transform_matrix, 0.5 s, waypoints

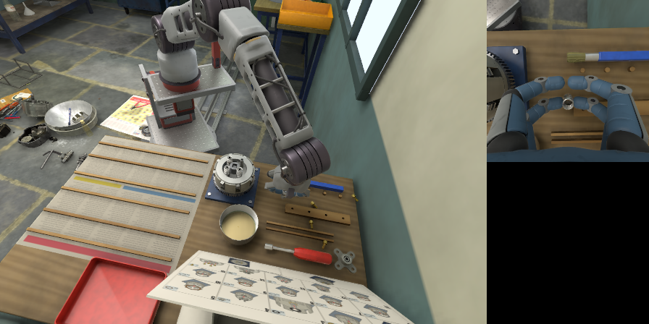R 939 134 45, -30 23 -93, 59 81 1, 3, tips 18 -11 128, 18 8 127, -18 15 130, -18 -14 130. Camera 1223 -175 626, -56 31 -77, 43 90 5
matrix: -0.752 0.587 -0.299 0.939 0.542 0.810 0.226 0.134 0.374 0.008 -0.927 0.045; gripper: 0.003; thumb: 0.018 -0.011 0.128; index: 0.018 0.008 0.127; middle: -0.018 0.015 0.130; ring: -0.018 -0.014 0.130

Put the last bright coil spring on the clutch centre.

matrix: -0.343 0.928 -0.144 0.849 0.850 0.372 0.374 0.068 0.401 0.006 -0.916 0.147; middle: -0.018 0.007 0.127; ring: -0.018 -0.006 0.127
